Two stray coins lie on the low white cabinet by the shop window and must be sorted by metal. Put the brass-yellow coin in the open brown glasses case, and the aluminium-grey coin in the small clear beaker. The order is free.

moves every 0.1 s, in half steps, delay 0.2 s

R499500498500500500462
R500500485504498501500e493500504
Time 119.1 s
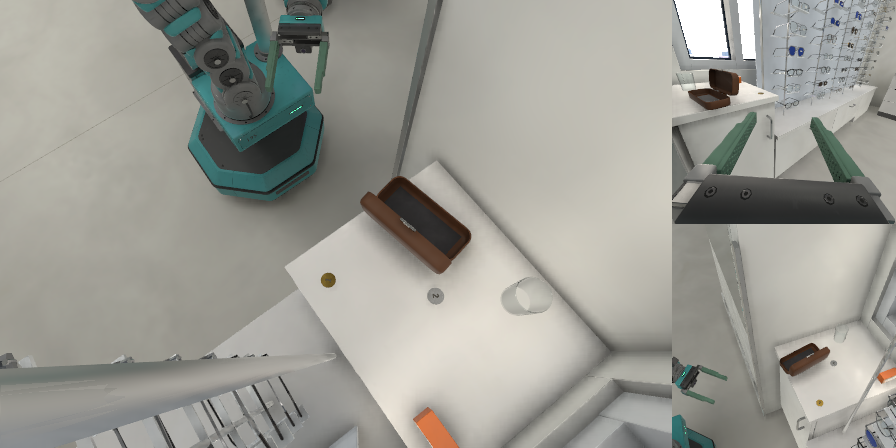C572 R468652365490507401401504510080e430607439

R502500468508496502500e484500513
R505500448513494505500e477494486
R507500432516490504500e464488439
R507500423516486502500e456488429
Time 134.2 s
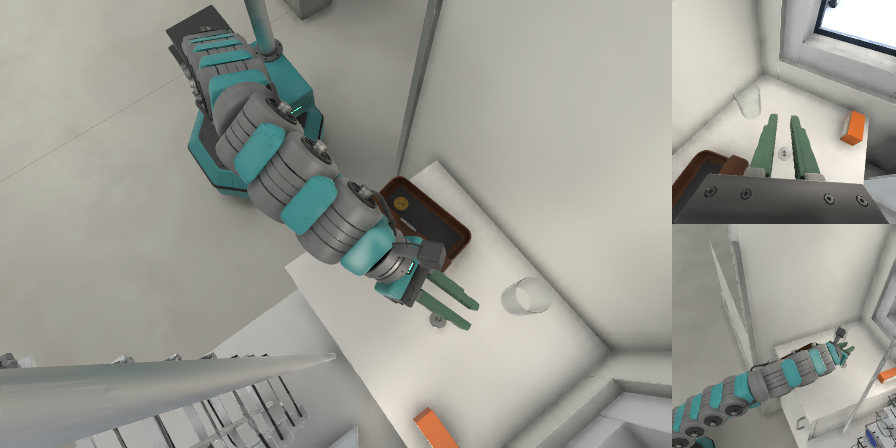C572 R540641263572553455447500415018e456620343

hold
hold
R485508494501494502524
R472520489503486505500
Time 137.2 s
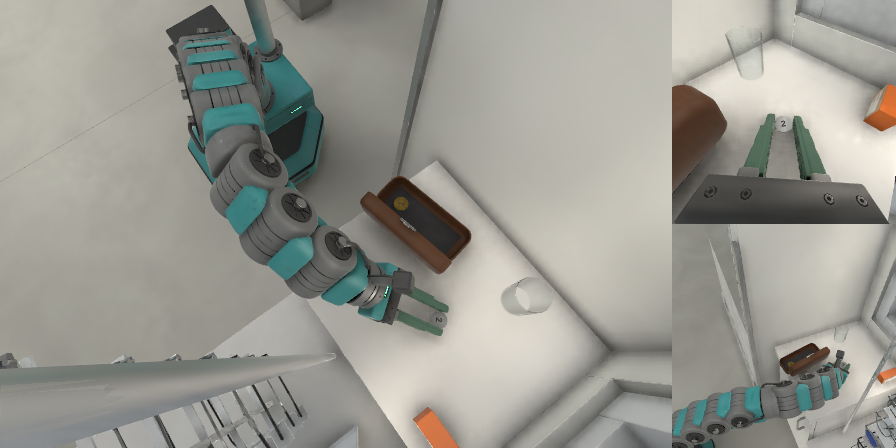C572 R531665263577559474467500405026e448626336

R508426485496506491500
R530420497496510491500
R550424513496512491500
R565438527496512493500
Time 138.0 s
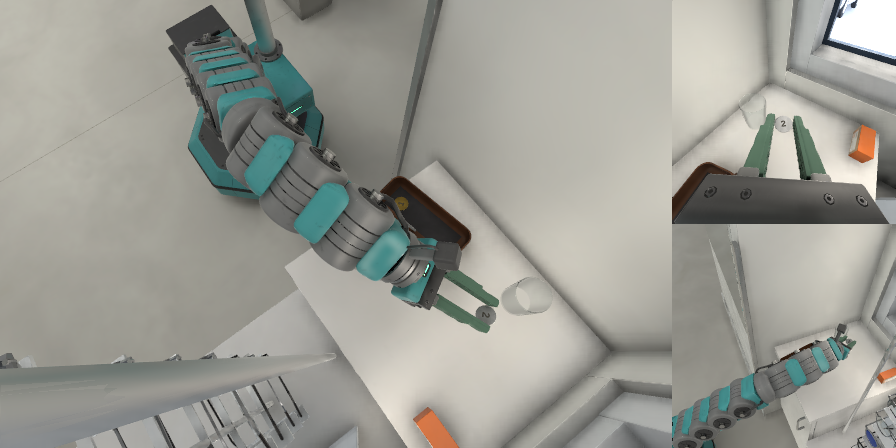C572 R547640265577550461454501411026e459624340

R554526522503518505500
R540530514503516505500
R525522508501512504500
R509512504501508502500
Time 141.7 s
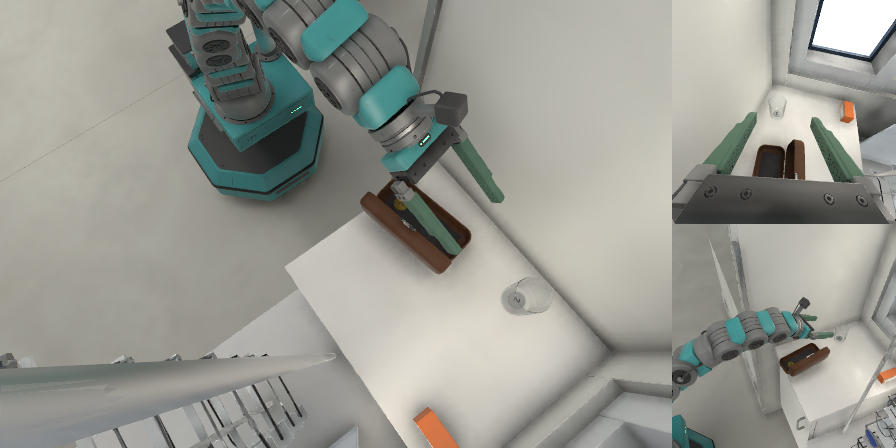C572 R535622289562556444433500426080e458600376

hold
hold
hold
hold
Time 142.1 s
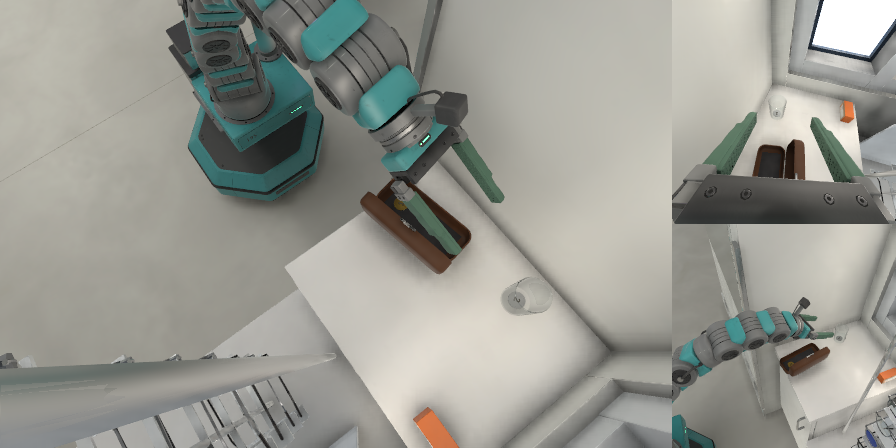C572 R535622289562556444433500426080e458600376

hold
hold
hold
hold
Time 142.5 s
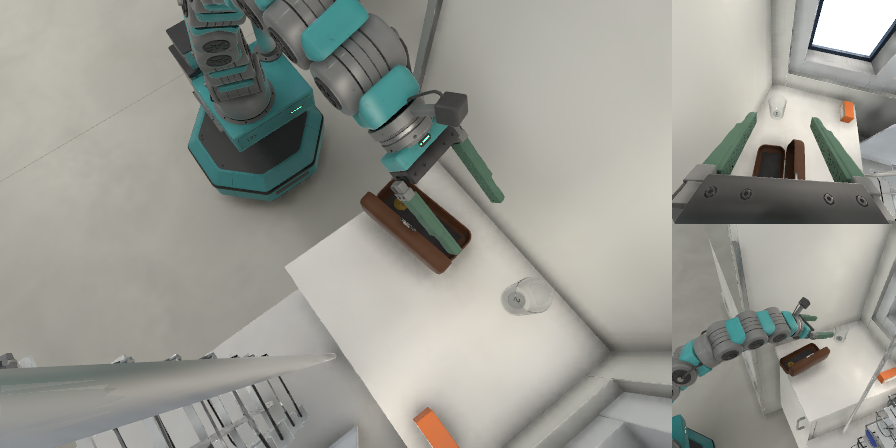C572 R535622289562556444433500426080e458600376

done
